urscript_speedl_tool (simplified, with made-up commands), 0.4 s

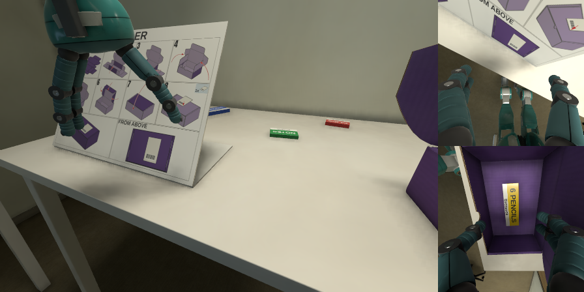R 393 64 121, 1 100 1, 35 -1 94, 86, tips 0 -52 145, 12 51 147, -12 51 147. L -139 73 262, 7 99 10, 99 -8 7, 126, tips 0 75 146, 12 -74 147, -12 -74 147. Base. Head 0 24. Camera 196, 0 41 91, 100 0 0

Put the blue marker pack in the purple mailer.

right: speedl(in_tool([0.002, 0.000, -0.001, 0.01, 0.01, 0.00]), a=5)
right: rq_move(80)
right: set_thumb([0.000, 0.000, 0.000])
right: set_index([0.000, 0.000, 0.000])
right: set_middle([0.000, 0.000, 0.000])
left: speedl(in_tool([0.000, 0.000, 0.000, 0.00, 0.00, 0.00]), a=5)
left: rq_move(0)
left: set_thumb([0.000, 0.000, 0.000])
left: set_index([0.000, 0.000, 0.000])
left: set_middle([0.000, 0.000, 0.000])
set_base([-0.071, 0.093, 0.206])
set_head([0.00, 0.00])
